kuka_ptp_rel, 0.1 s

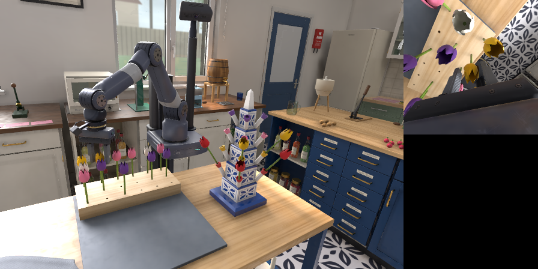R joints 55 44 67 0 70 -19, 368 -438 152, 0 1 -100, -59 -81 -1, 45. Torso joints 584. Base. Camera 1230 -529 553, -81 49 -34, 50 86 5

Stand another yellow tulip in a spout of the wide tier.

PTP_REL {A1 -0.01, A2 0.01, A3 0.05, A4 0.00, A5 -0.06, A6 0.01}
